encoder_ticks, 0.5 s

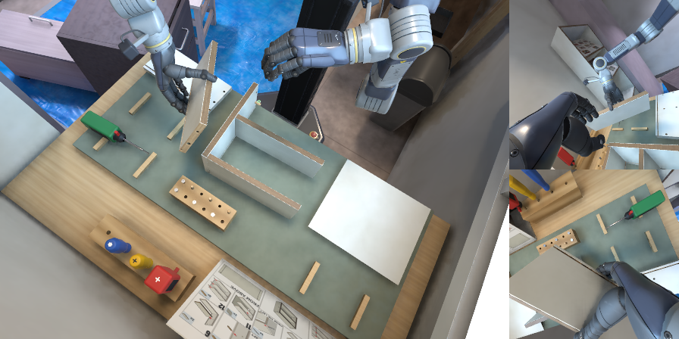R joints 43 77 -84 86 94 -76 102, 493 -62 242, -26 82 -52, 42 -39 -82, 96, tips 15 -19 119, 21 112 121, 4 111 123, -12 111 119, -28 104 102. L joints 29 30 -22 128 64 -92 -20, 405 87 361, 30 -43 -85, -47 72 -52, 33, tips 15 -23 124, 21 -71 125, 4 -71 125, -12 -71 121, -28 -74 109. Torso joints 683. Base. Camera 786 240 840, -33 -14 -93, -55 83 7
2534,2920,1095,3026,3114,1179,3204,96,15,-19,119,21,112,121,4,111,123,-12,111,119,-28,104,102,2381,2384,1800,3502,2779,997,1826,33,15,-23,124,21,-71,125,4,-71,125,-12,-71,121,-28,-74,109,683,0,0,2048

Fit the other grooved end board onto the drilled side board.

2498,2860,1129,2997,3207,1200,3353,96,12,-10,121,21,97,125,4,104,124,-12,105,121,-28,105,102,2365,2416,1788,3488,2776,982,1841,33,15,-23,124,21,-71,125,4,-71,125,-12,-71,121,-28,-74,109,683,0,0,2048
